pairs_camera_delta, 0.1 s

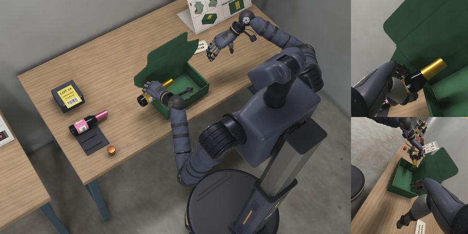R 224 -301 1965, -6 52 85, -90 34 -27, 96, tips 15 -12 123, 21 106 124, 4 106 126, -12 106 122, -28 104 102. L -102 -116 1908, -31 17 94, 56 83 3, 48, tips 15 -14 124, 20 -77 125, 4 -77 126, -13 -76 122, -27 -72 109. Base. Camera 2502, 4 -52 -86

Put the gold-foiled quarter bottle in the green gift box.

R: position x=+0 y=+0 z=+0 thumb thumb_x=+0 thumb_y=+0 thumb_z=+0 index index_x=+0 index_y=+0 index_z=+0 ring ring_x=+0 ring_y=+0 ring_z=+0 little little_x=+0 little_y=+0 little_z=+0 | L: position x=+42 y=-27 z=+16 rotation rx=+0.8 ry=-0.5 rz=+0.3 grip=-15 thumb thumb_x=-1 thumb_y=-38 thumb_z=-11 index index_x=+0 index_y=+20 index_z=-5 middle middle_x=+1 middle_y=+13 middle_z=-3 ring ring_x=+0 ring_y=+4 ring_z=+0 little little_x=+0 little_y=+2 little_z=+0 | base forward=+0 left=+0 turn_left=+0.0
